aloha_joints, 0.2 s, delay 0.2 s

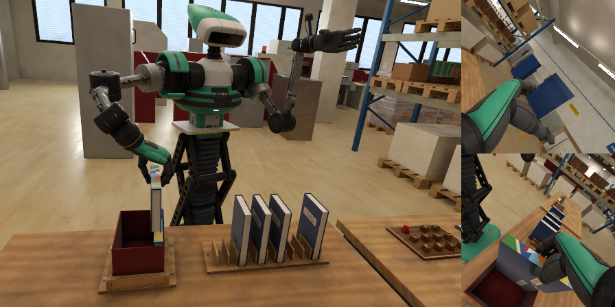R joints 74 70 -77 66 125 -88 -83, 442 -427 292, -12 6 -99, 21 98 3, 20, tips 15 29 124, 21 64 126, 4 63 125, -13 61 122, -28 60 109. L joints 50 1 1 128 6 -80 90, 505 177 747, 74 -66 12, -66 -75 -8, 96, tips 15 12 123, 21 -106 124, 4 -106 125, -13 -107 122, -28 -104 102. Torso joints 432. Base. Camera 1193 -705 662, -77 55 -33, 55 83 9
[0.879, 0.012, 0.021, 2.235, 0.106, -1.396, 1.567, 1.00, 0.015, 0.012, 0.123, 0.021, -0.106, 0.124, 0.004, -0.106, 0.125, -0.013, -0.107, 0.122, -0.028, -0.104, 0.102, 1.285, 1.221, -1.340, 1.145, 2.186, -1.535, -1.445, 0.20, 0.015, 0.029, 0.124, 0.021, 0.064, 0.126, 0.004, 0.063, 0.125, -0.013, 0.061, 0.122, -0.028, 0.060, 0.109, 0.432, 0.000, 0.000, 0.000]

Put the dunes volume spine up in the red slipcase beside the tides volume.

[0.878, 0.013, 0.024, 2.236, 0.109, -1.395, 1.566, 1.00, 0.015, 0.012, 0.123, 0.021, -0.106, 0.124, 0.004, -0.106, 0.125, -0.013, -0.107, 0.122, -0.028, -0.104, 0.102, 1.230, 1.279, -1.318, 1.110, 2.225, -1.503, -1.544, 0.05, 0.017, 0.068, 0.106, 0.020, 0.040, 0.116, 0.004, 0.052, 0.120, -0.012, 0.057, 0.120, -0.028, 0.058, 0.109, 0.432, 0.000, 0.000, 0.000]
